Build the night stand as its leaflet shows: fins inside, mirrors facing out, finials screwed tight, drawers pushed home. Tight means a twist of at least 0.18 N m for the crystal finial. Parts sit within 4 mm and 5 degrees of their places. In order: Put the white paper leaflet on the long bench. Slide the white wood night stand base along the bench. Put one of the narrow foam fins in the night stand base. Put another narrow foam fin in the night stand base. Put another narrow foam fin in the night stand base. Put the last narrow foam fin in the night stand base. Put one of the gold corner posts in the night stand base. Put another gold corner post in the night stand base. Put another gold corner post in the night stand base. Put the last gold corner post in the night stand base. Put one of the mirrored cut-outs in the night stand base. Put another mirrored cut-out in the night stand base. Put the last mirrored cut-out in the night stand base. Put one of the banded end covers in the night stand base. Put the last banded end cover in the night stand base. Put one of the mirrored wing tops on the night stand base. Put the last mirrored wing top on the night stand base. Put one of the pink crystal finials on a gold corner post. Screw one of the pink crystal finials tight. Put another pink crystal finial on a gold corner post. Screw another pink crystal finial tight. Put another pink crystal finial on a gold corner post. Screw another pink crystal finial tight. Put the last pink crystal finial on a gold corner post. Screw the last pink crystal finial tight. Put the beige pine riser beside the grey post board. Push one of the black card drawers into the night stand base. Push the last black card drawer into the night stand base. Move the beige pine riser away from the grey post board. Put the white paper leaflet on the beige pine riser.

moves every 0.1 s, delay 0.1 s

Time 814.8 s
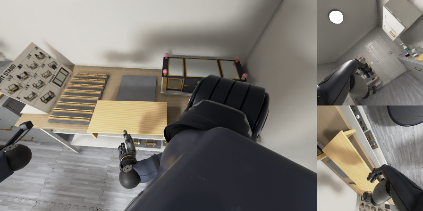C555 R463663317466499594501600502034t515522624i524571625m506571625r490540566l479539559e548629296 L345617286426567506566575494030t515476625i524431626m506431625r490460566l479461560e387562214 E443555

R500549507498502501500
R497538513499501500500
R495521516
R495507516499500500500
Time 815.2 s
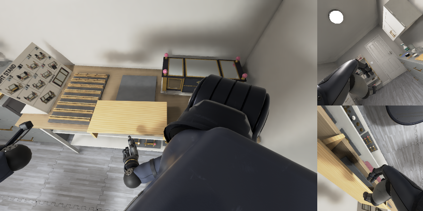C555 R463682322469499595500600501034t515522624i524571625m506571625r490540566l479539559e544630296 L345617286426567506566575494030t515476625i524431626m506431625r490460566l479461560e387562214 E443555

R497500511
R499500504
hold
hold
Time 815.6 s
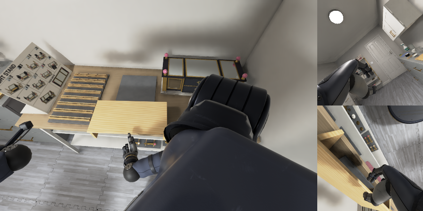C555 R462683325469500595500600500034t515522624i524571625m506571625r490540566l479539559e543630297 L345617286426567506566575494030t515476625i524431626m506431625r490460566l479461560e387562214 E443555

R498499506
R496500513
R495500519
R494500522
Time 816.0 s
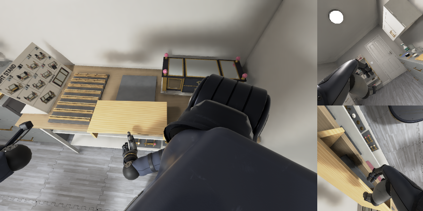C555 R461683328469500595500600500034t515522624i524571625m506571625r490540566l479539559e543630299 L345617286426567506566575494030t515476625i524431626m506431625r490460566l479461560e387562214 E443555

R494500522
R494500519
R494500517
R495500514
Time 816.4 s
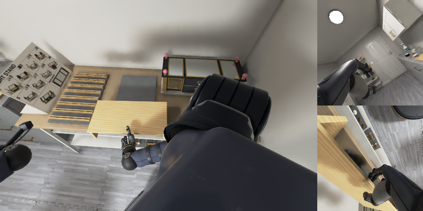C555 R458683337469500595500600500034t515522624i524571625m506571625r490540566l479539559e541629303 L345617286426567506566575494030t515476625i524431626m506431625r490460566l479461560e387562214 E443555

R497499509
hold
Rr500500501
Rt500504500i500497500m500496500
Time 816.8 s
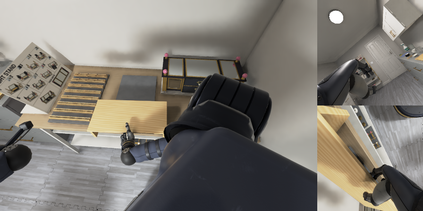C555 R457683341469500595500600500034t515522624i524571625m506571625r490540565l479539559e540629305 L345617286426567506566575494030t515476625i524431626m506431625r490460566l479461560e387562214 E443555

Rt500505500i500496500m500495500
Rt500505500i500496500m500495500
Rt500504500i500496500m500495500
Rt500504500i500496500m500495500
